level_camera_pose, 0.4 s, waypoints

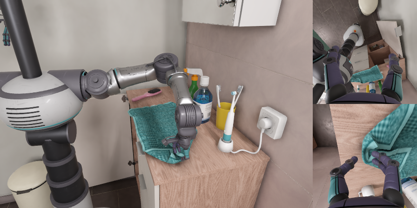R 74 423 498, -6 97 23, -40 -23 88, 24, tips 0 -18 96, 8 17 97, -8 18 97. L -576 102 827, 0 100 0, 25 0 97, 83, tips 0 50 96, 8 -49 97, -8 -49 97. Camera 1290, 0 43 90, 100 1 0
R518606375494597523460477588024t500500500i500500500m500500500 L356525457500600500525500597083t500500500i500500500m500500500

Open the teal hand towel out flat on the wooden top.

R514600383493599513475485596033t500496500i500505500m500505500
